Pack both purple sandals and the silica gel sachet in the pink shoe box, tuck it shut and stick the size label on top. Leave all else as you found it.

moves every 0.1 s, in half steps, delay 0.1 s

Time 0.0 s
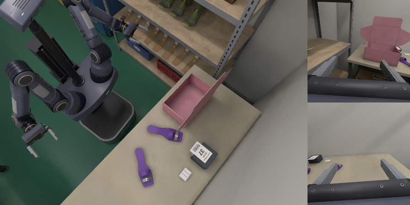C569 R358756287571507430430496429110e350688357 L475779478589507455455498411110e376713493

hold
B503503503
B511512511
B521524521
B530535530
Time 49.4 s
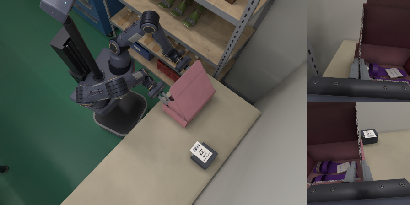C569 R512793364568539437432500427015e449712354 L560794411572524435433499425002e488708443

R450444547493490512540 L499500502
R464434537489482519540
R480430527488478524540
R488428521488478527540
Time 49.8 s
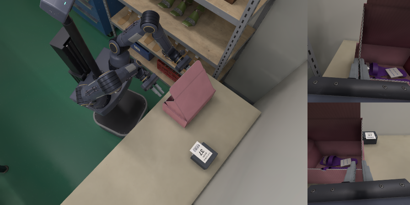C569 R503779374570544443442486419031e437703353 L560794412572524435433499426002e489708443

R498426514488478527533
R508422509487478525500
R519424503487478525500
R526420501485478527500
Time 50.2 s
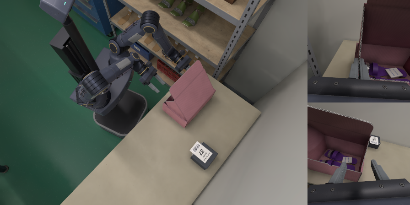C569 R505763377569552450461469413064e425698348 L560794412572523435433499426002e489708443

R530420499487478525500
R532420496487476525500e489502483
R535418493487476525500
R539416491487476525500
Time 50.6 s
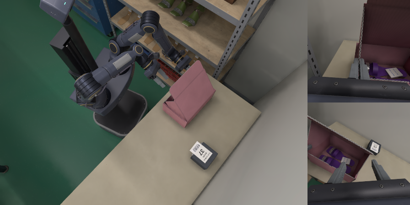C569 R513746376566561456483455412064e422697345 L560795412572523435433499426002e488708444

R539424494485478524500
R539432494485478524500
R541442495487476525500
R541450495487476525500
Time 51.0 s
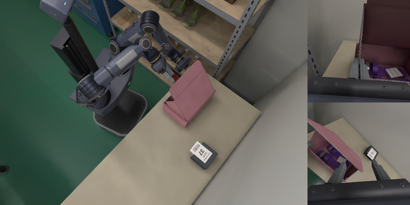C569 R520732375561568460504447416064e428700346 L560794412572524435433499426002e488708443

R542462496485478524500
R541478498485478524500
R541500498487478525500
R544516500487476525500
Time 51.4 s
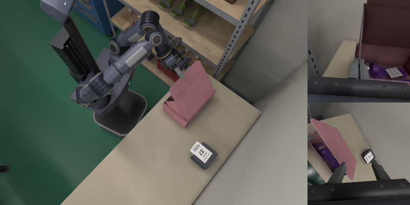C569 R530726374553576463529442424064e439705353 L560794412572524435433499426002e488708444

R543538505485476524500
R542556506485478524500
R542564509486480523500
R540564515489480519500
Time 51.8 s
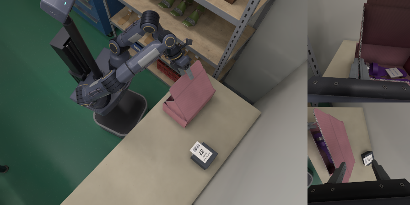C569 R540735375545582463552443437064e451713360 L560794412572524435433499426002e488708444

R527558527494486513500
R510552537
R489546538499500502500
R476548535
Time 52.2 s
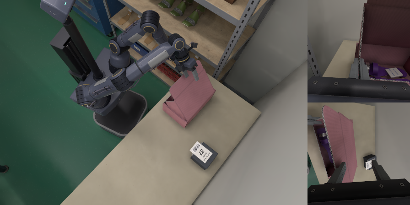C569 R544749382540584463561445443064e456718364 L560795412572524435433499426002e488708443

R477556525
R484566516
R496570502
R508568491501500498500
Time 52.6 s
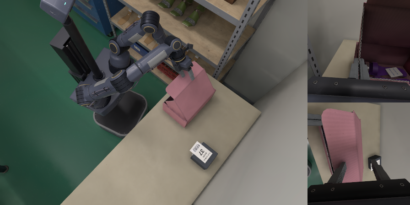C569 R541759385540583462562445444064e456719360 L560795412572524435433499426002e488708443

R518558481
R522548477
R523536475 L498496499
R519524477
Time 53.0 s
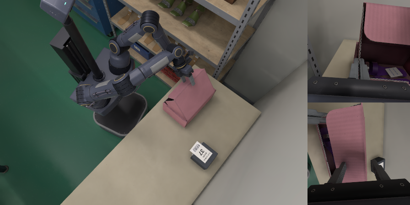C569 R546771382540584463562445444064e458723358 L560795412572525435433499426002e488708444

R511512483
hold
hold
R498498496498500499479
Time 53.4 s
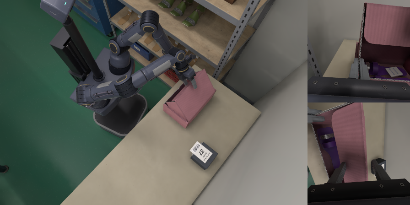C569 R547773380540584463562445444065e459724357 L560795412572525436433500425002e488708443

hold
hold
R499498494
hold
hold
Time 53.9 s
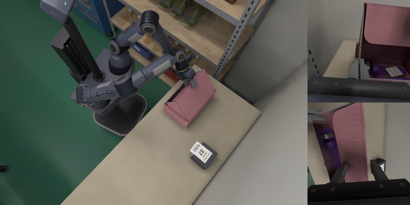C569 R547773381540584463562445444044e459724357 L560795412572525436434500425002e488708443

hold
hold
L494500501498502499520
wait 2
L496498502499500502500
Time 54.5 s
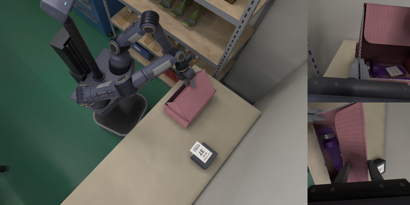C569 R547773380540584463562445444044e459724357 L560795412572524435433500426014e488708443

hold
L498498499
L493498502
L485494508
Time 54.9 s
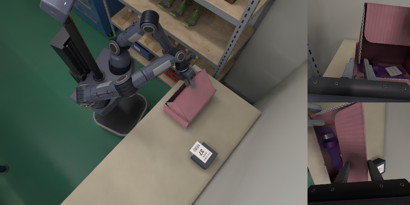C569 R548773380541584463562445444044e459724357 L560795412572525435433499426022e488708444

L472488524
L458482538
R497502497500500497500 L456472547503500505540e459464539
R492508501495498493500 L473462542511500512540
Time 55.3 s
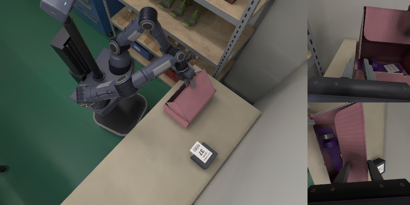C569 R548773380541583463562445444044e459723357 L553792418572525435433499425022e483703450

R486518507492498491500 L488456539517502520540
R478528513487496487500 L499454536521502525540
R475538518487496487500 L507450535522500526540
R473542519491498489500 L510452532520500522537
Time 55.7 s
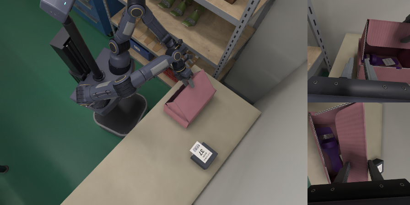C569 R545777382548577458559436450045e457721357 L552783427566544439433498426040e465693465

R475544518494500492500 L508462528519500518500e457488527
R479546516494500492500 L505474519513498513500
R479546516497500495513 L501484508506498508500
R480542515 L499494504
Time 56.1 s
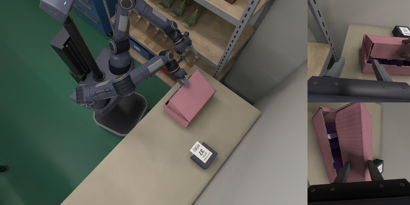C569 R540786386553572454554430453045e458721359 L554776432561558445434499425070e458692469

R479538516502500501500 L497498500502500501500
R479536516502500504500
R480536515503500505500
R484538510
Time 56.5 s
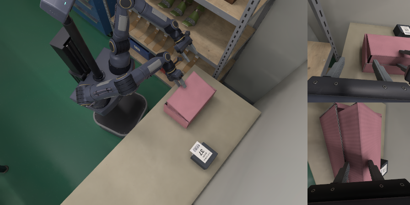C569 R536795390552573455555431453058e459723361 L554776432560559446434499425070e458692469

R489540507503500503500
R492538504
R494532501
R496526499
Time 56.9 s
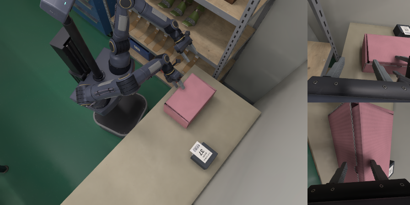C569 R535803391551574456556433451058e461726361 L554776432560559446434499425070e458692469

R497518497
R498508499
hold
hold
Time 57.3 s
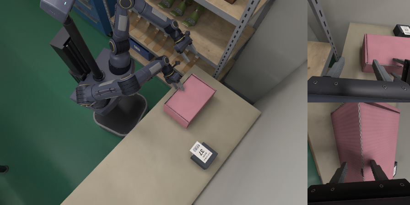C569 R534807391551574456556433451058e462728362 L554776432560559446434499425070e458692469

R493488499
R486474498500500500474
R471450491
R460436479
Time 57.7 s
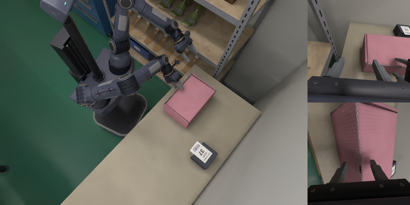C569 R532801391551574456556433452058e459724360 L554776432560559446434499425070e458692469

R458434457
R462442437500500500500
R475454414
R491468404e457480433
